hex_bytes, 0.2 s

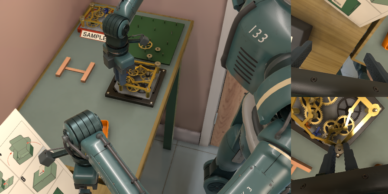R -68 873 886, 3 100 0, 57 -2 -82, 18. L -113 803 464, 0 100 0, 3 0 100, 110. Base. Camera 940, 1 73 68, 100 -1 0

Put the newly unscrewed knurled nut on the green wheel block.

8008087D78057F4726FFF800800800800800800000800800800
